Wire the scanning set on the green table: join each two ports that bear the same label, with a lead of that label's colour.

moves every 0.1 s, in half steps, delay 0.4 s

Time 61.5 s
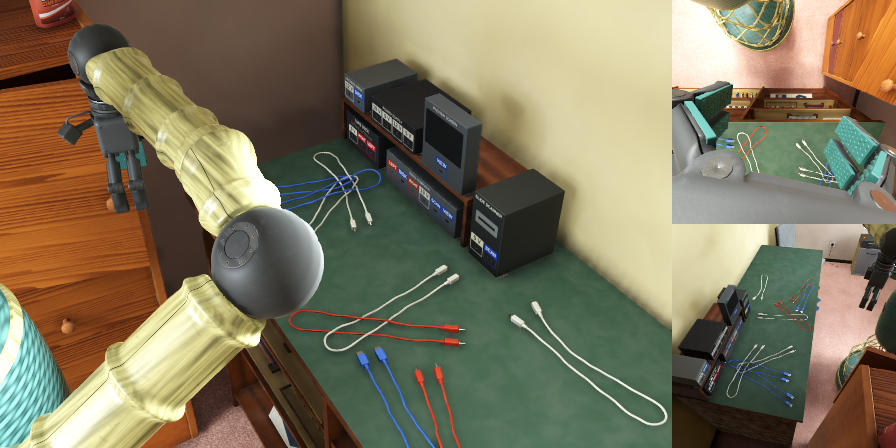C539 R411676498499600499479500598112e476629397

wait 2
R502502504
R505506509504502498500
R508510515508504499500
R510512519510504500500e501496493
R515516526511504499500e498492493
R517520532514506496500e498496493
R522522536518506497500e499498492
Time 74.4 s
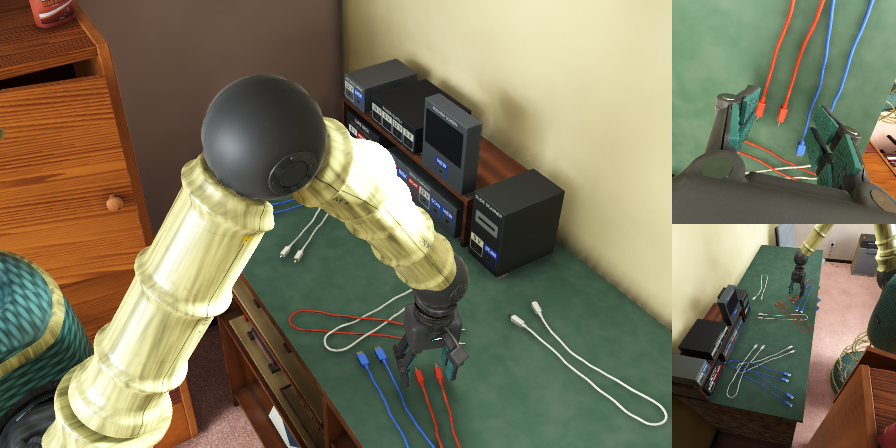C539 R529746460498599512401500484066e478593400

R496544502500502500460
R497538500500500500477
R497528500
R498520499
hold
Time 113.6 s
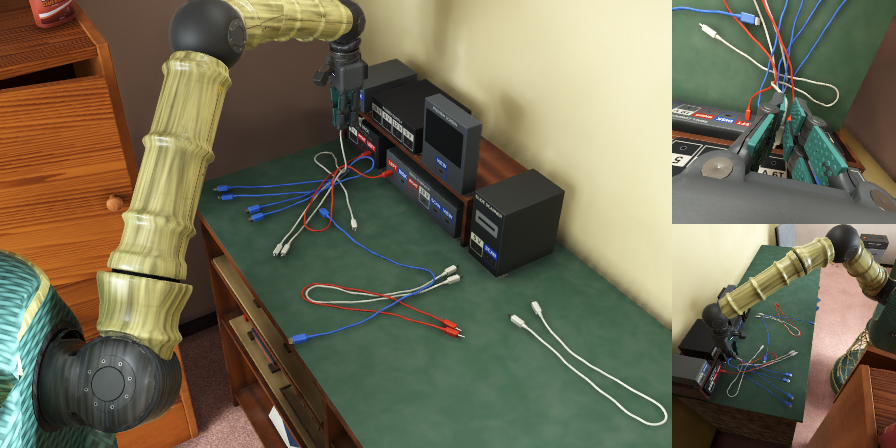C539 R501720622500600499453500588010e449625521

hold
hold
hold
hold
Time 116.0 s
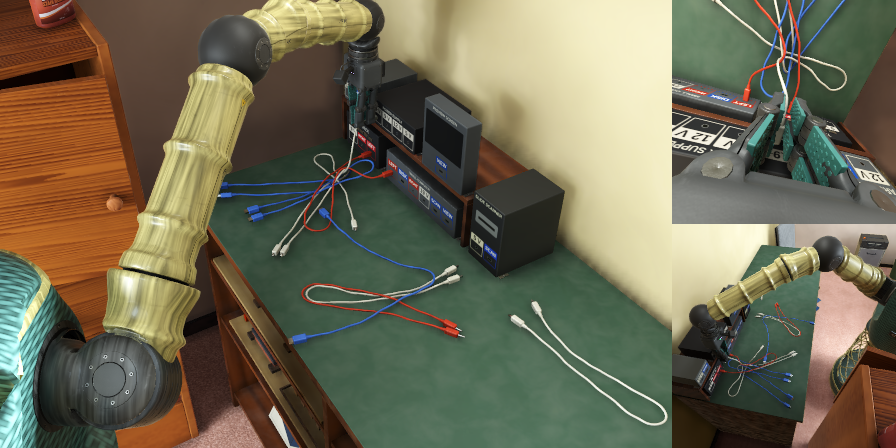C539 R508721626499600499452500588010e455631524

hold
hold
hold
hold
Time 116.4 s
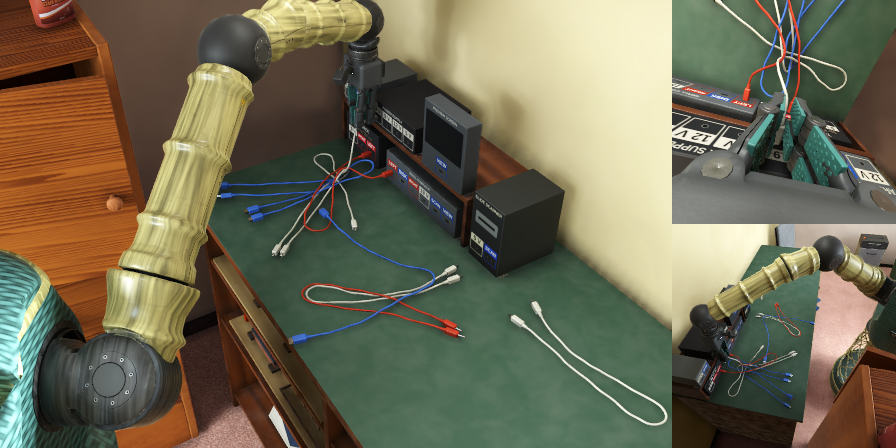C539 R508721626499600499452500588010e455631524

hold
hold
hold
hold
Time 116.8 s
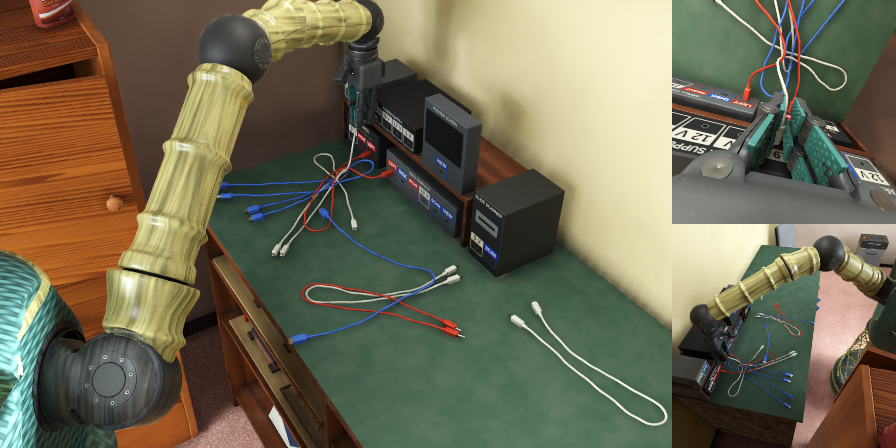C539 R508721626499600499452500588010e455631524

hold
hold
hold
hold
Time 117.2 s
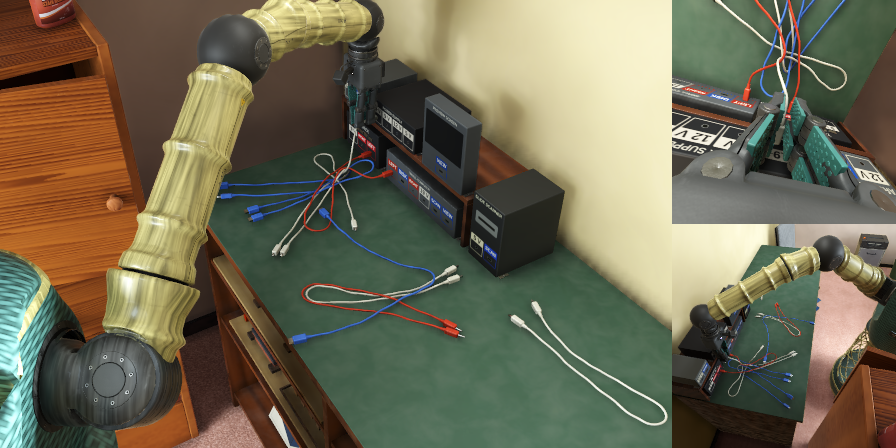C539 R508721626499600499452500588010e455631524

hold
hold
R500500500501500498512
R501498498
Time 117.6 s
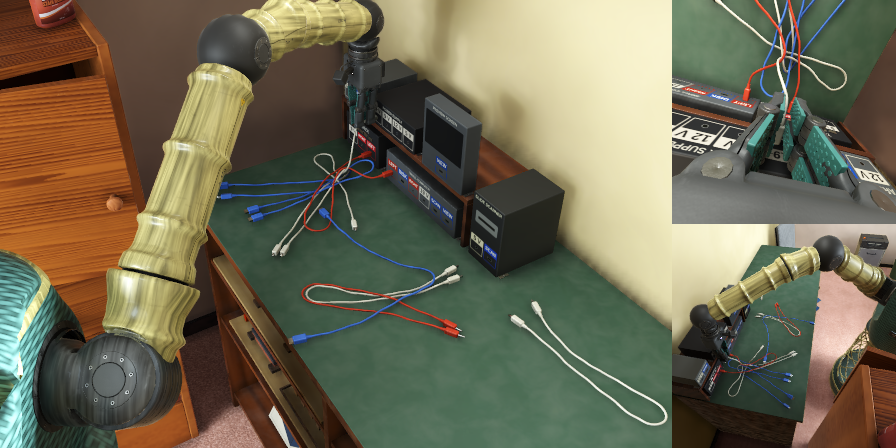C539 R508721626499600499452500588010e455631524

hold
hold
R500498500501500498500
hold
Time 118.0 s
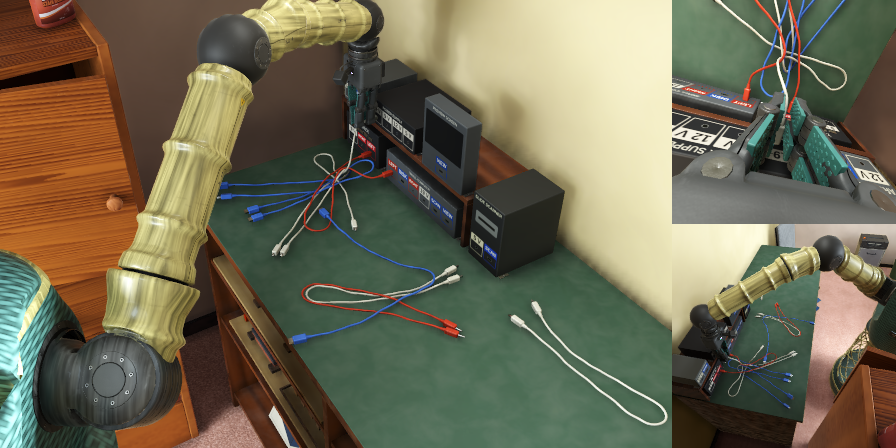C539 R508721626499600499452500588010e454631524

hold
hold
R497496497
R486478491
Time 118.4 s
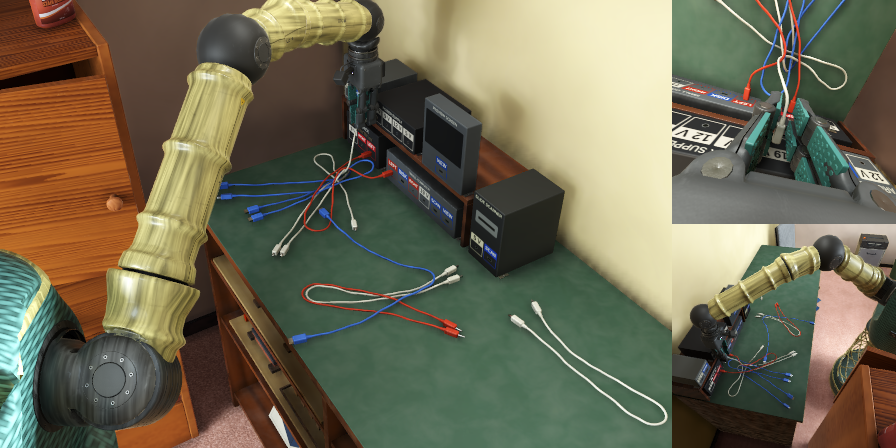C539 R508721626500600500452500588023e454630523

R470462483500506500509
R446462471501526498500
R431472461501546496523
R438484462500550497500
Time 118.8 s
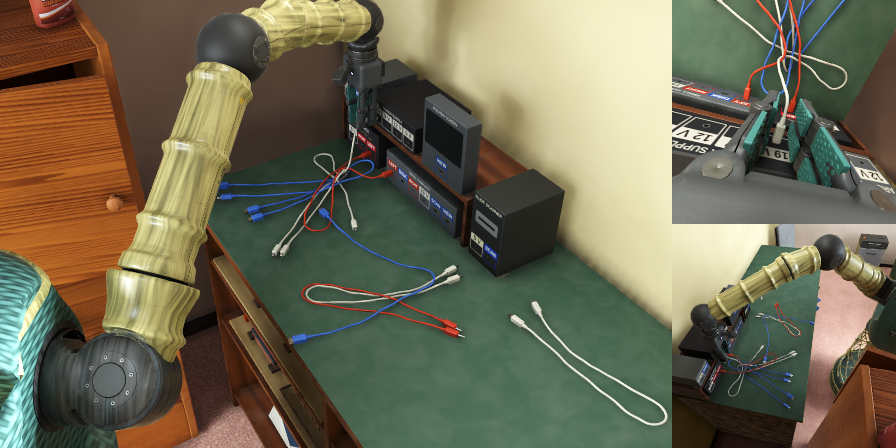C539 R507720625500600500452500588022e453628522

R459492461500550497520
R490502450500554497500
R507504438500560497508
R515502432500566497500
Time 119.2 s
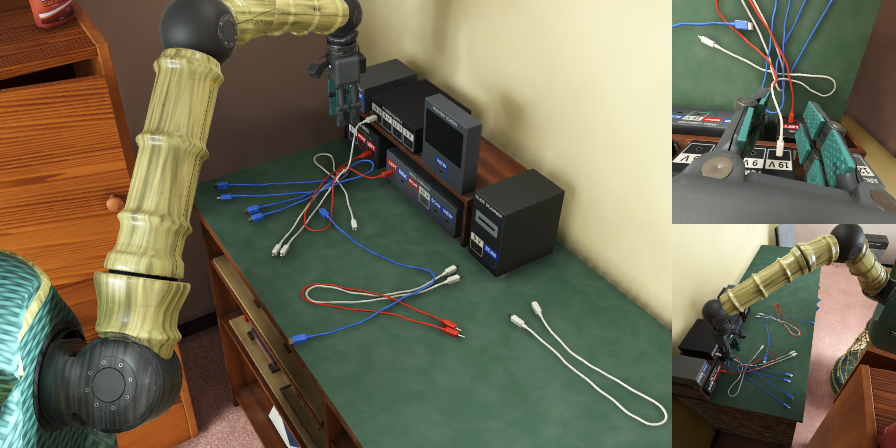C539 R496714619502600501474499596047e443619518

R517510433498570496500
R514526439497572497500
R512542451495570496500
R508558468495570496500
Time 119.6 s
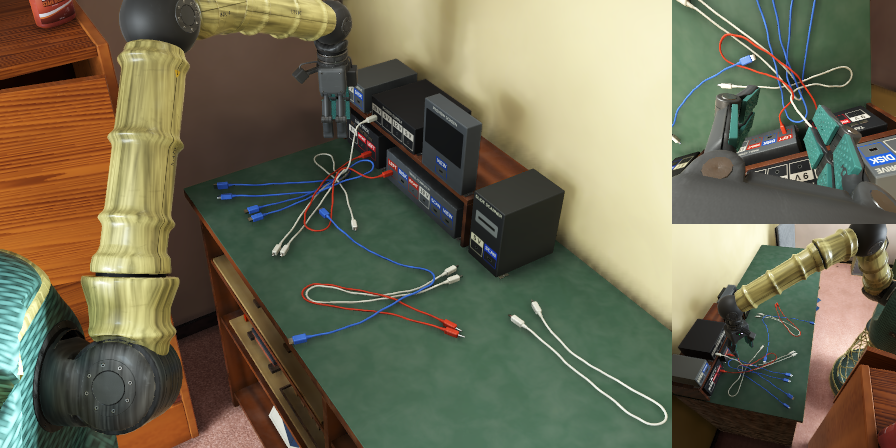C539 R494714607504600501518499598066e430613514

R504570483495570496500
R503576487494570498500
R504576483496568499500
R508570468496562499500
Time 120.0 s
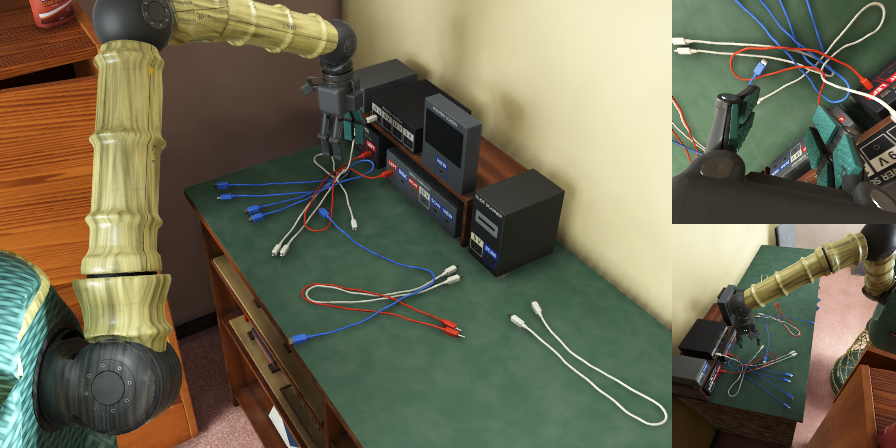C539 R498721595506600496567499575066e420613515

R510558454496552499500
R509538455498534499500
R507520464500520500500
R504508480
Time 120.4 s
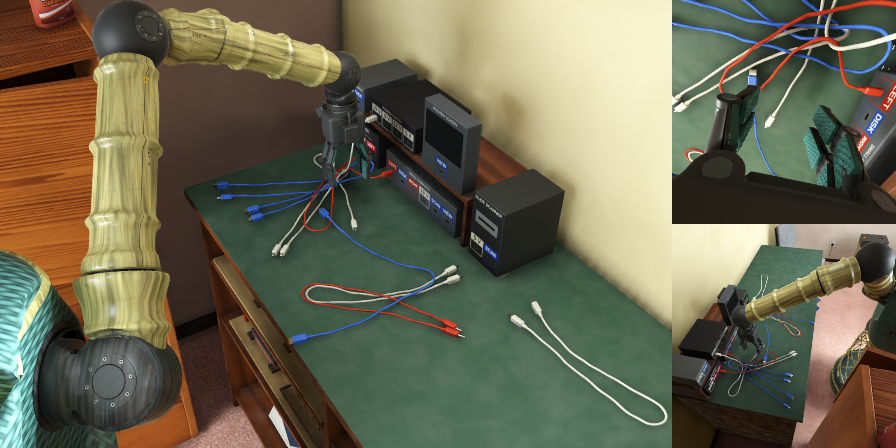C539 R499739589503599490597500525066e414627527

hold
hold
hold
R500518500498496499460
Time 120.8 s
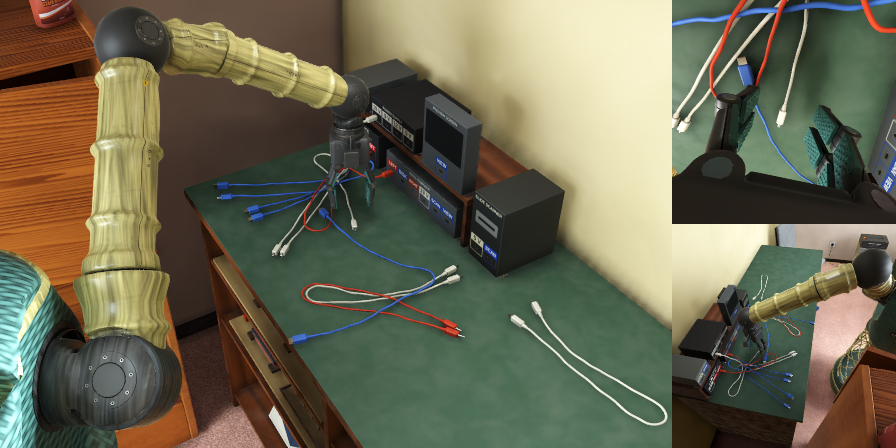C539 R501745582501599489600500507066e414628528

R500536503498492499460
R500542503499492502460
R502536501500494500470
R500526500
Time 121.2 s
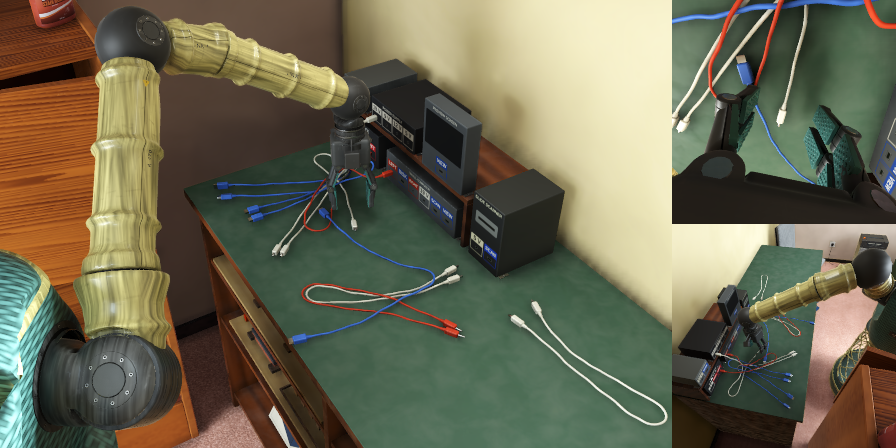C539 R501746582501599489600499507066e414628528

R497516500500500500500
R498508499
R500504500500500500490
R500504500500500500490
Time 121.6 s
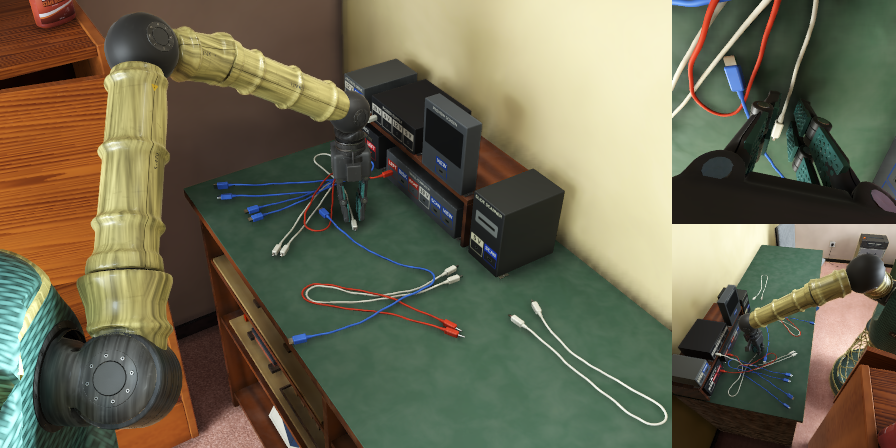C539 R501754582502599488599499513020e417632531

R498502499500500500489
hold
hold
hold
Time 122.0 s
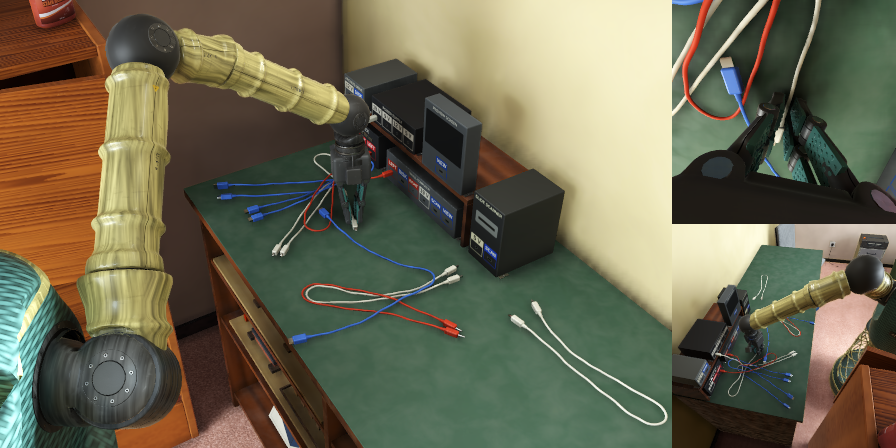C539 R501756582502599488599499513011e417633531

R501480498500496500500e495494496
R505454497500488500500e493480486
R509430495500468500500
R515418492500448500500
R519418493498438499500
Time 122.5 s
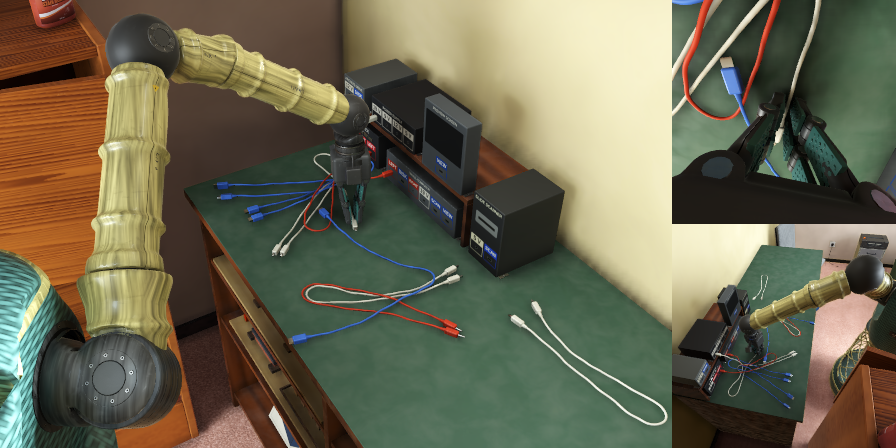C539 R501756582502599488599499513010e417633531

R519426493498434499500
R519432493497432500500
R520434491499432502500
R522446489500438500500
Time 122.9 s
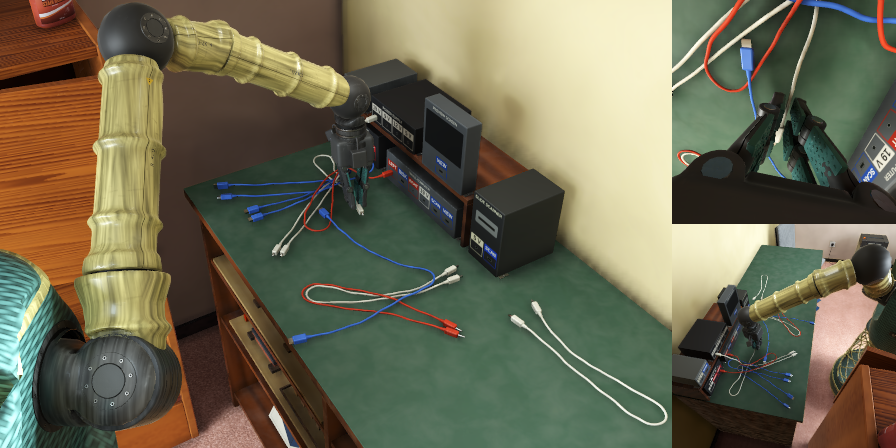C539 R503742581505599489593499536010e417624525

R526462488500442500500
R529496487500442500500
R530528489500442500500
R526552490501438498500
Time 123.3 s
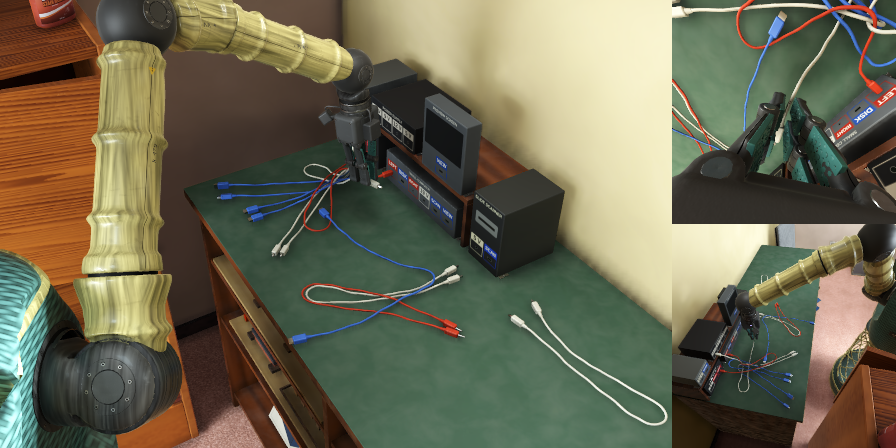C539 R508727579510599492563500578010e422612514

R521562494501434498500
R521568494501434498500
R525570498501436498500
R533566504500442500500
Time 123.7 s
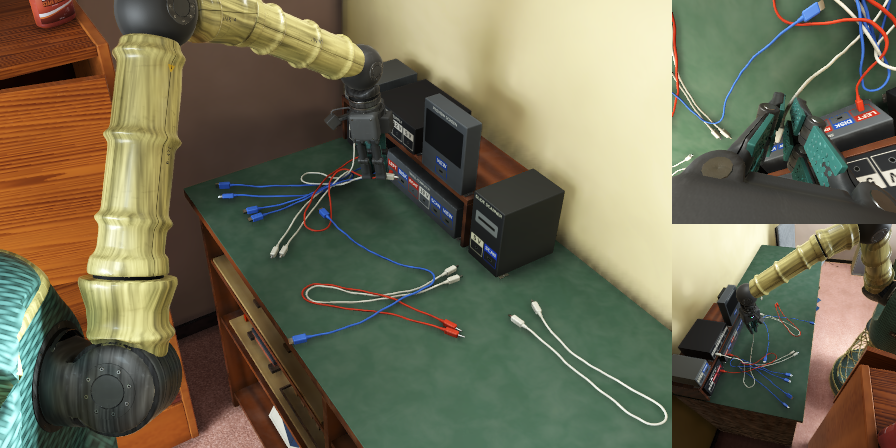C539 R514725577513599497523500597010e434606506

R538556514500452500500
R537538518503472500500
R530520514
R515504507
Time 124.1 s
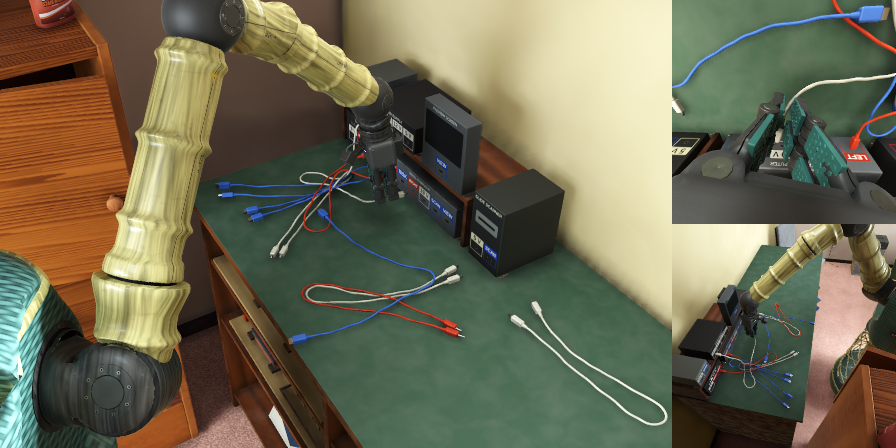C539 R520740575514599503473500596010e451607502

R503498503
R498498499498500499500
hold
hold
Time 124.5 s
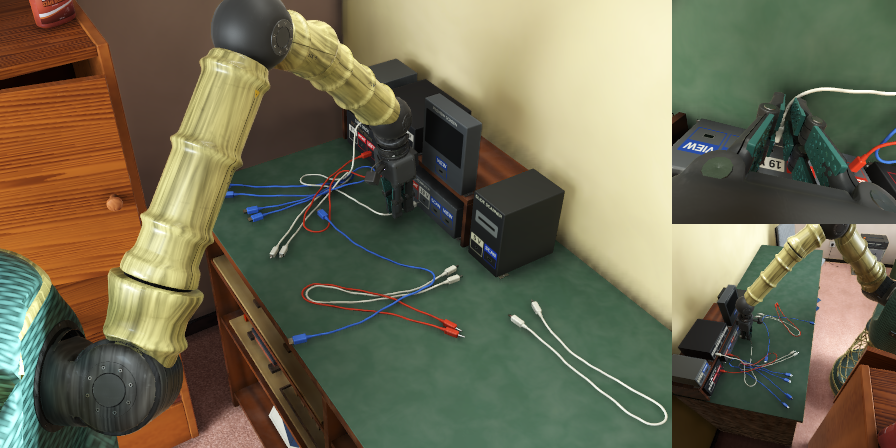C539 R528750579512599507451500587010e465613502

hold
hold
R499498502
R503498503
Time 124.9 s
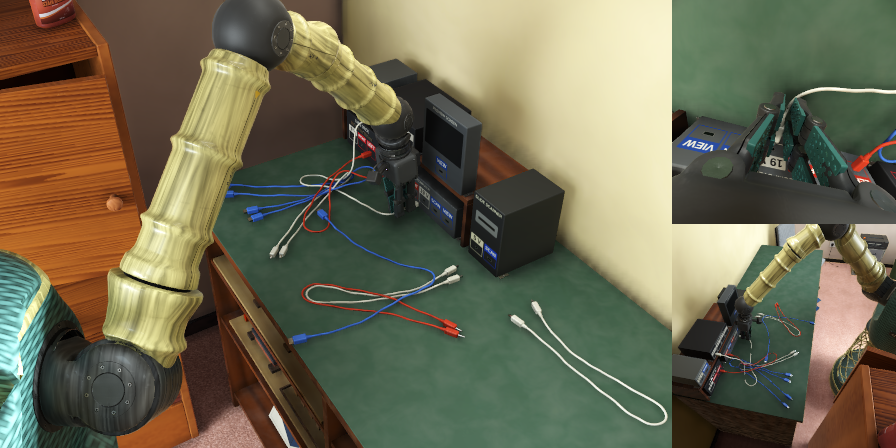C539 R528750579513599506451501587010e465614503

R506498505
R506498505
R507500504
R507500504
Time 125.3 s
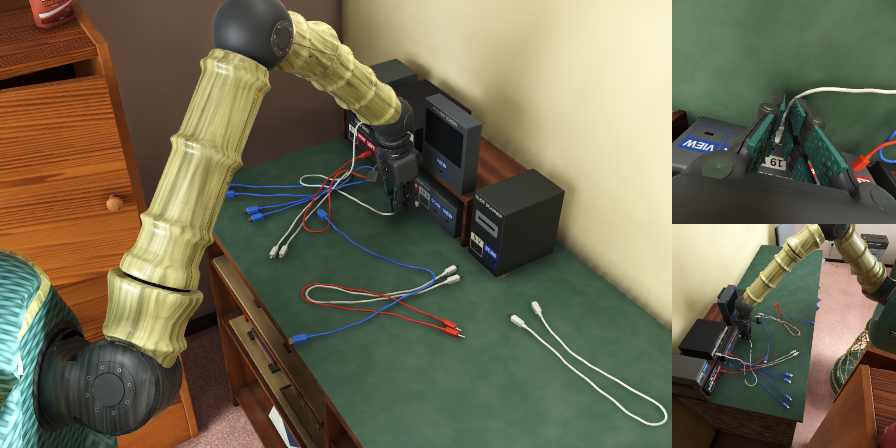C539 R528750579513599506451501587010e465614503

R509498505
R509498505
R509498505
R511500506
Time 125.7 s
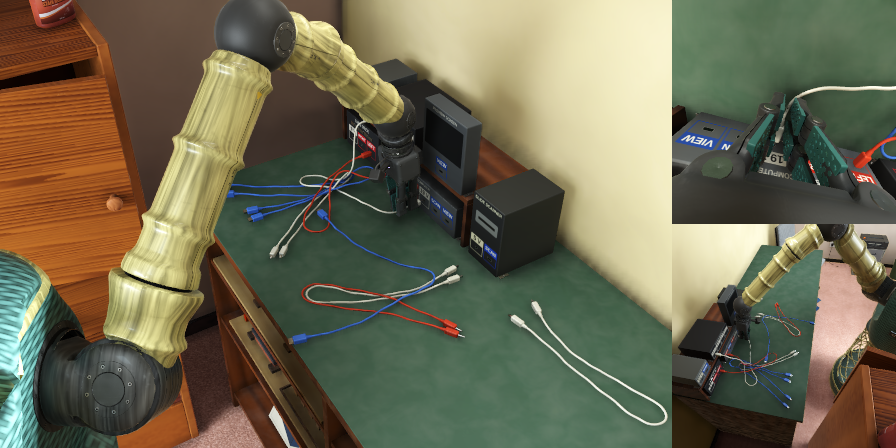C539 R530750580513599506451501587010e466615503

R512500507
R512500507
R514500509
R500500500501500498500
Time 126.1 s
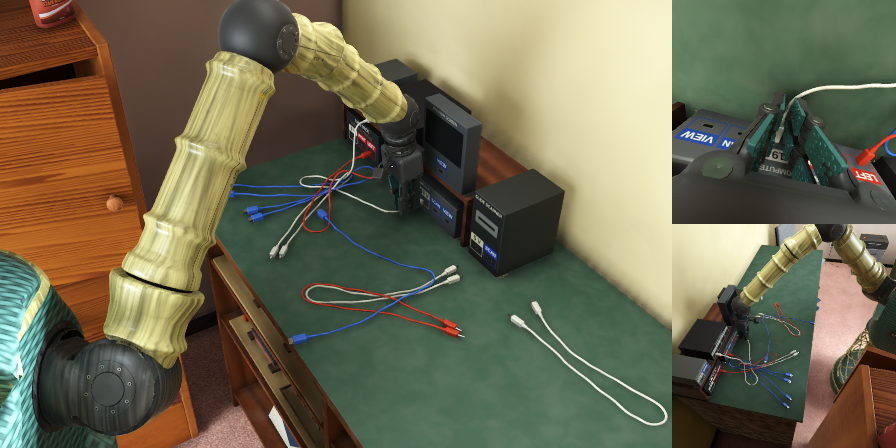C539 R531749581512599506451501587010e467615504

hold
hold
hold
hold
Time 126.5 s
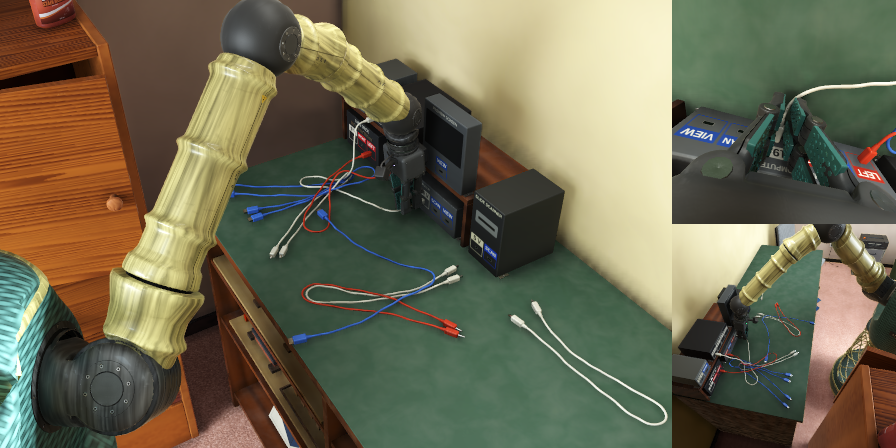C539 R532749581511599505452501587010e468617504

hold
R502500501501500498512
hold
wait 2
R494492498
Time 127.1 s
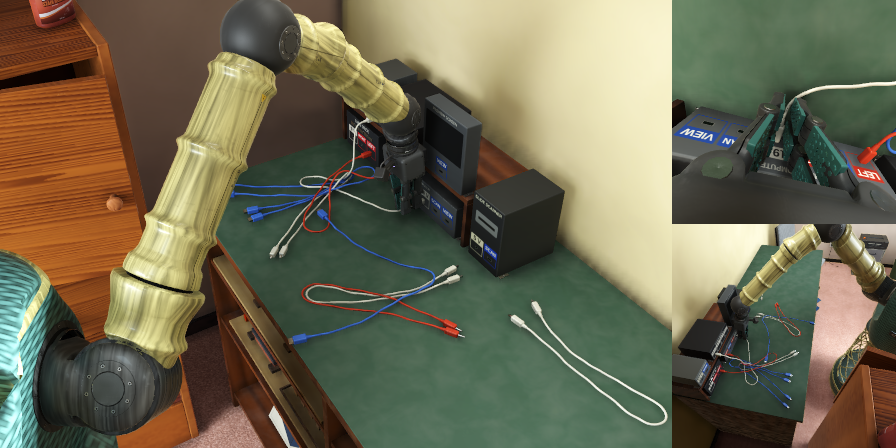C539 R532749581512599506451500587010e468616504

R485476493
R474460484500504500506
R460458467500518500500
R457464451499532502529
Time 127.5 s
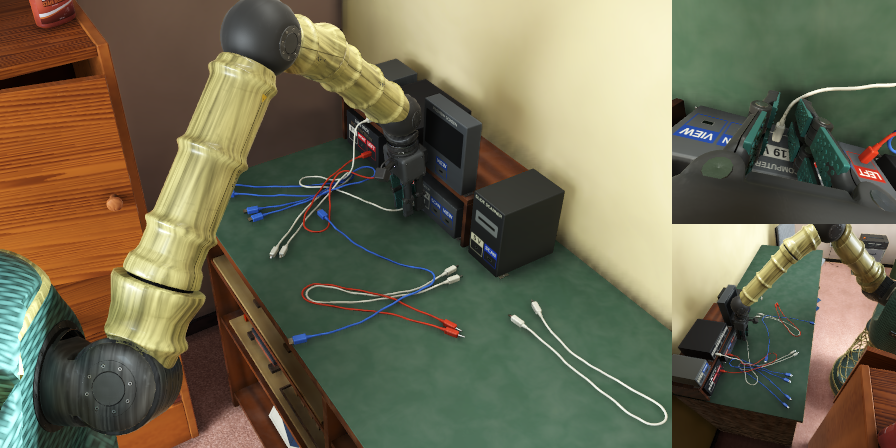C539 R532750581513599507451500587023e468616504

R471478432499546502500
R492492416499556502526
R506504409500558503500
R510510410499558502500
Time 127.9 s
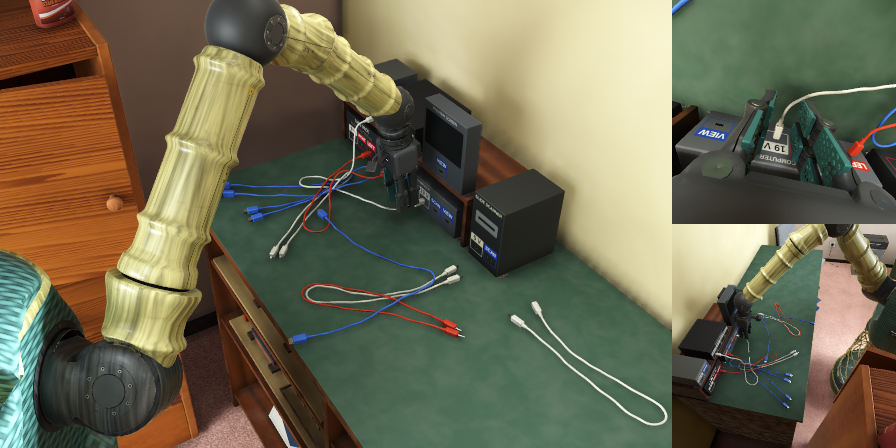C539 R527743577513599506457500590029e461610500

R510516412499554502500
R508518421499544502500
R507518438499528502500
R505514460499514502500
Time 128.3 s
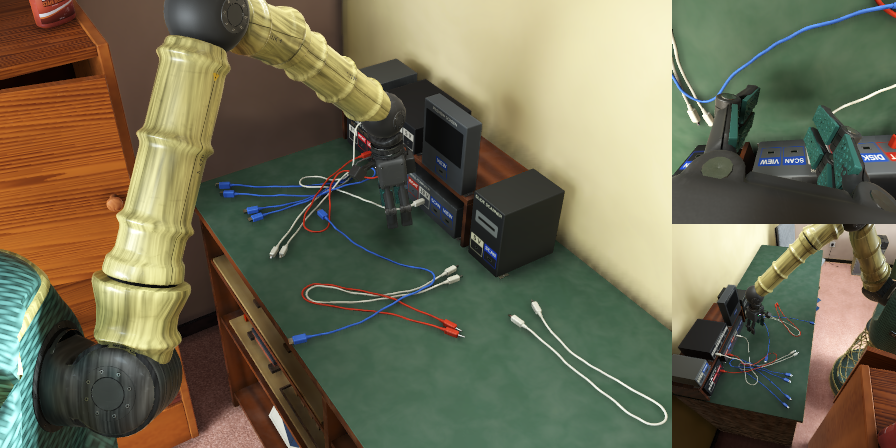C539 R524740560513599502495499600066e450603497

R503508481
hold
R500498500498500499500
hold
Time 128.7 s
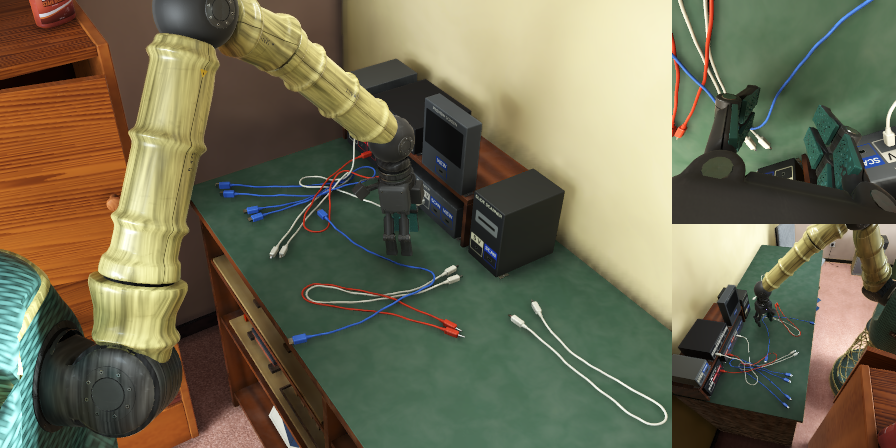C539 R526744543512599498527499596066e447602497

R500502500500500500460
R506514499502500507460
R511524496504500511460
R515530494504500514477
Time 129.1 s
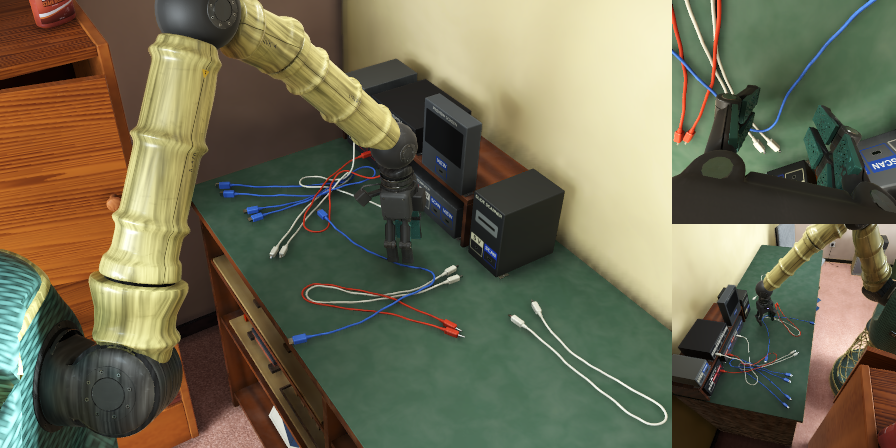C539 R527745541512599497530500596066e448602497

R511532496504500514500
R507530498502500510500
R503526500
R498520499
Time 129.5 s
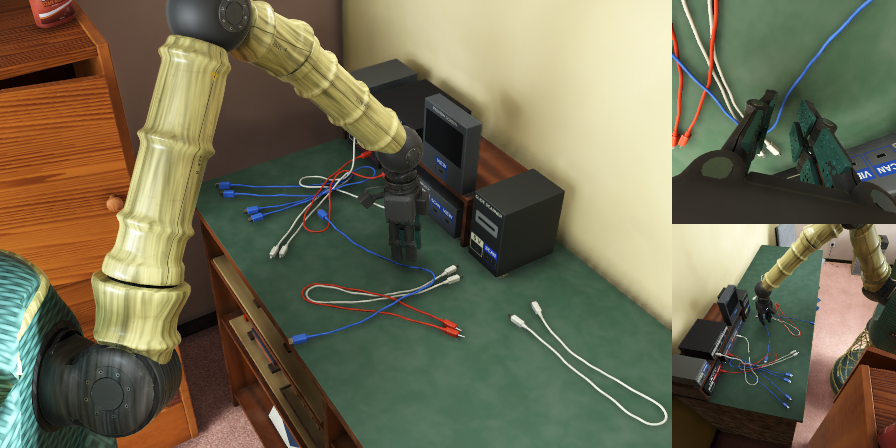C539 R528748540508600498530500595025e454603496

R497512500
hold
R500502500
R500502500500500500482
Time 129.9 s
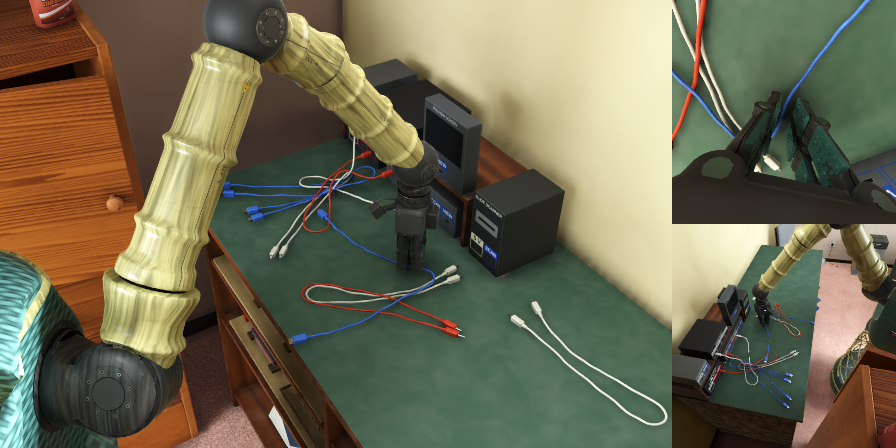C539 R530755540500600500530500595018e464606495

hold
hold
hold
hold
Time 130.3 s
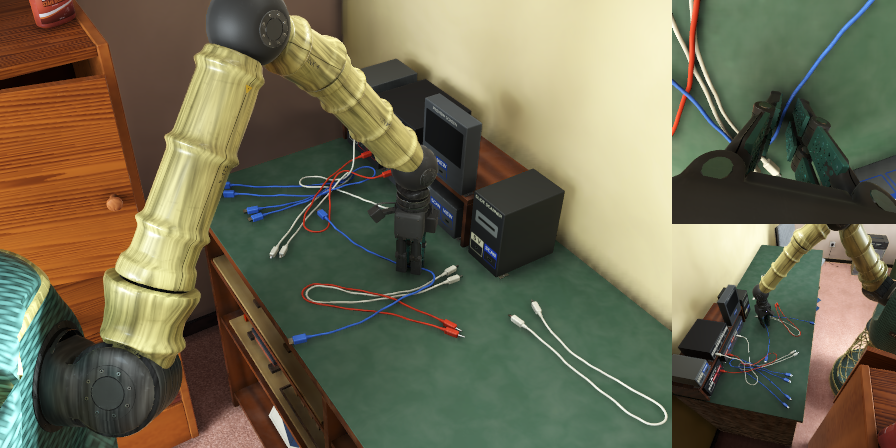C539 R530756540501600500530500595018e465607495

hold
R497474500
R496444499
R494412498
R494392498
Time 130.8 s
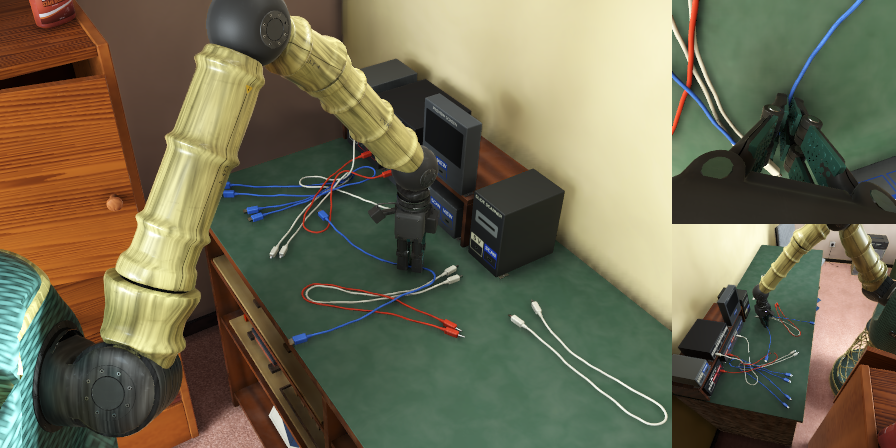C539 R530757540501600500530500595004e465607495

R496384499
R497382497e454458452
R498382496
R498384493
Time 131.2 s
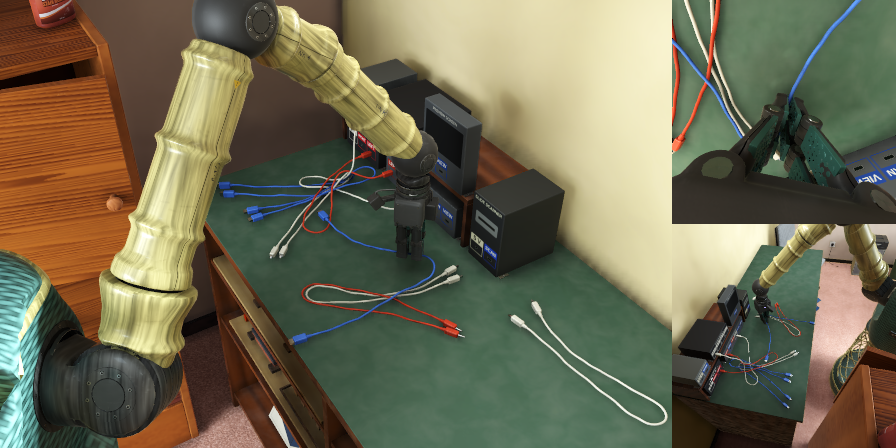C539 R529742540501600500530500595004e456599488

R503386481
R512390466
R523406444e476476454
R531422425500504500500e456488490
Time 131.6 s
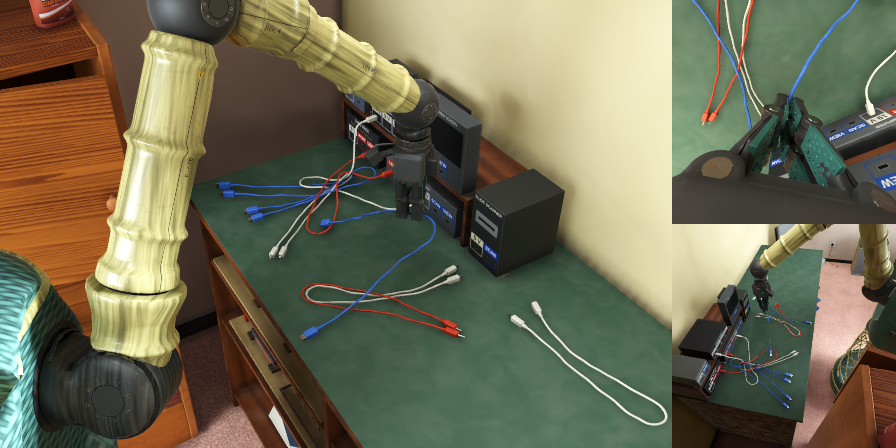C539 R529719539501600500530500595004e449592480

R539444410500512500500e443502531
R541462404497518500500e454512545
R546476398497522500500e480512533
R548486392497526500500e497512526
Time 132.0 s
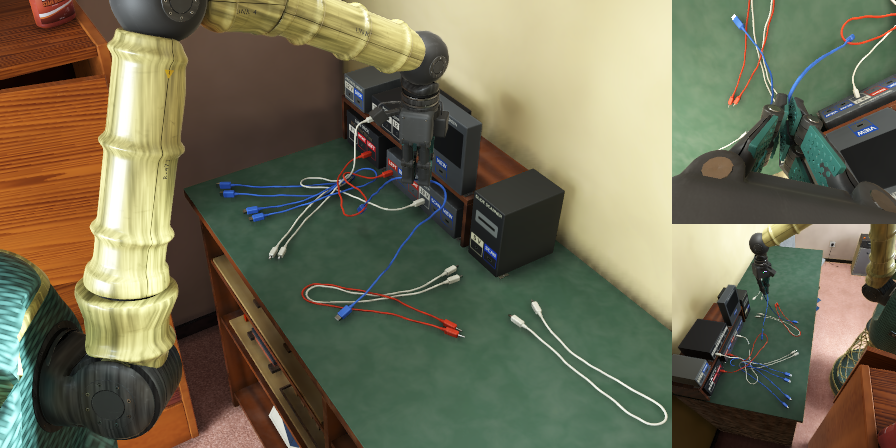C539 R531695531501600500530500595004e441586469

R542496390497528500500e505510522
R534506390498528499500e515504507
R528522391498530499500e522500495
R521534390497532500500
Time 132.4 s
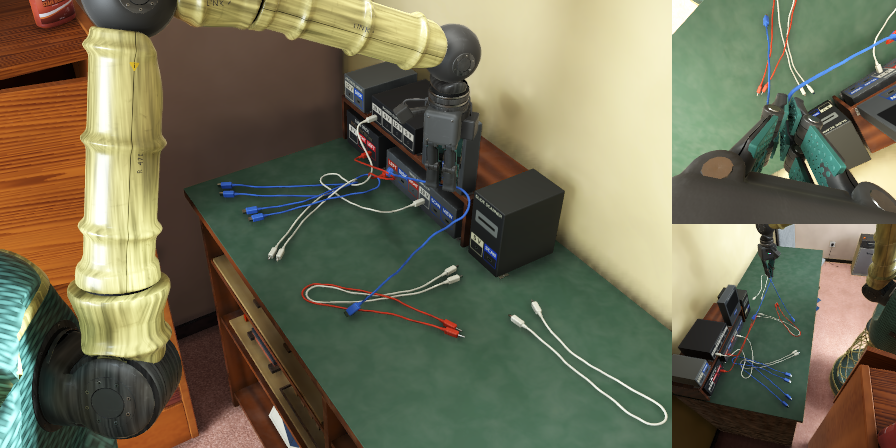C539 R540686510500600501542499591004e433587475

R512548395497534500500
R502558400498536499500
R495566405498536499500
R493572408500536500500
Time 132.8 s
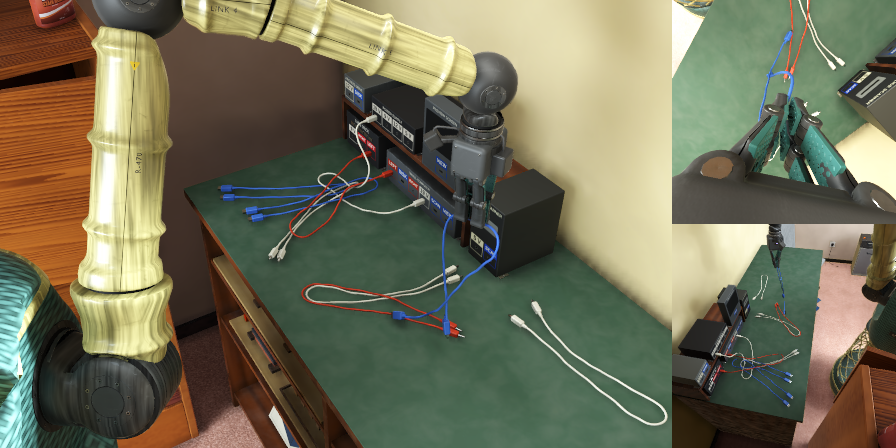C539 R548687486500600501561499580004e436587476

R492574410499536502500
R490574411497534500500
R489574413498534499500
R488574412498534499500
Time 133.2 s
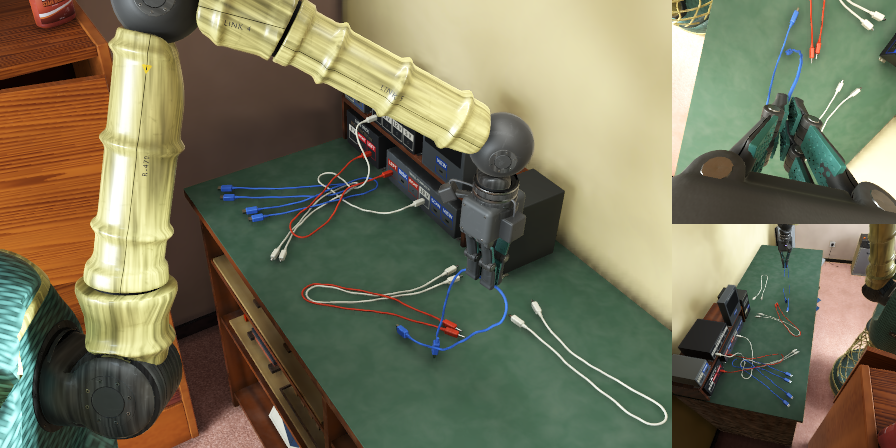C539 R550699463500600501579499561004e442588474

R489574410499532502500
R490574411499530502500e571520486
R490574411498528499500e576534506
R489572410498526499500e578534494
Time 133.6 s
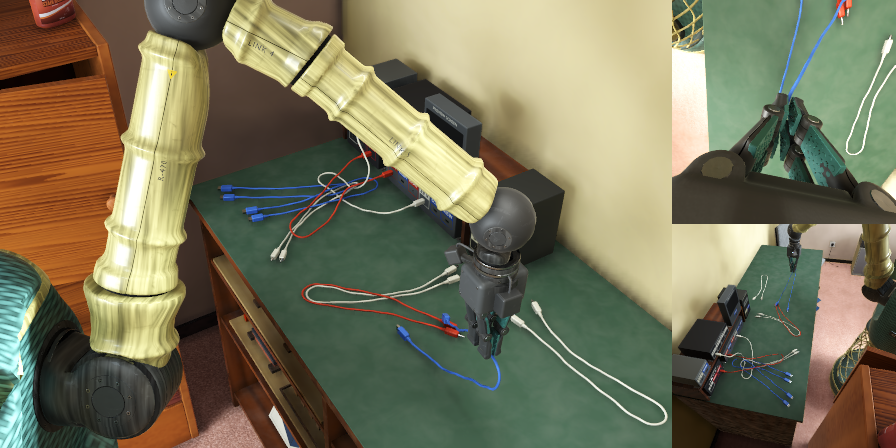C539 R548715443500600501593500537004e453590472

R490572411498524499500e582534477
R489572410500522500500e586540478
R491568417500516500500e585546482
R493560427497510500500e575542479
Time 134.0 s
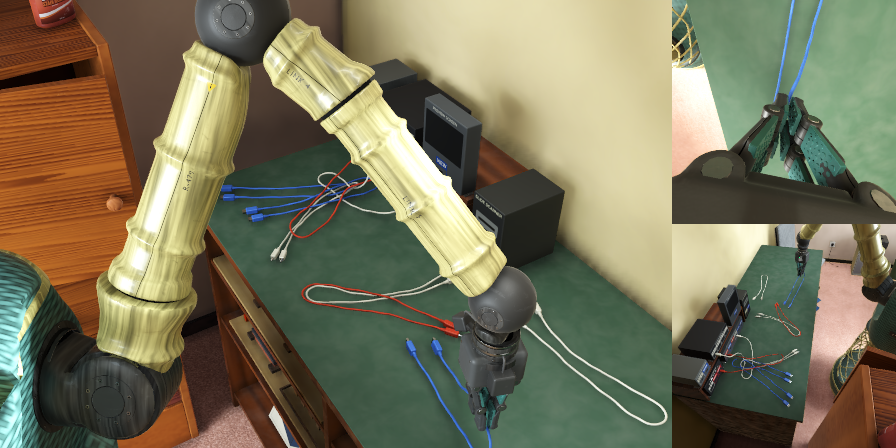C539 R546734421500600501599500512004e474596467

R494546445e555530475
R495530462498502499518e536522485
R497512482e518514500
Re505506504
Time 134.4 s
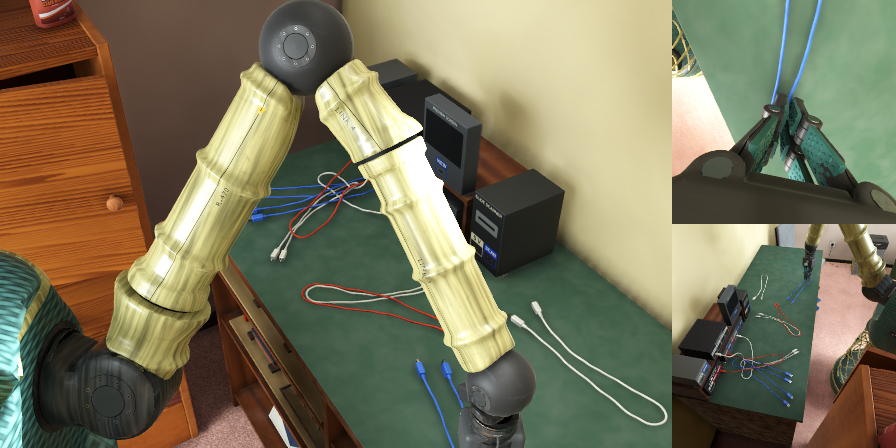C539 R544748404500600501600500498004e488603463

hold
hold
hold
hold
